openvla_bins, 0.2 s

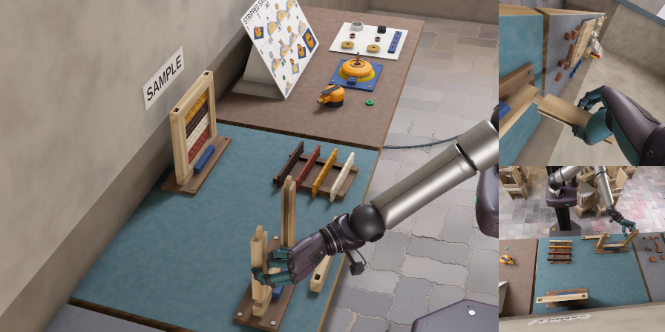R 26 208 1393, -92 7 39, -29 57 -77, 27, tips 15 25 124, 24 67 125, 6 68 125, -10 40 63, -20 38 55. Base. Camera 1999, -2 -80 -60

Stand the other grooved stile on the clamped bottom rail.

128 132 131 128 128 128 33 128 128 128 128 128 128 128 128 128 128 128 128 128 128 128 128 128 128
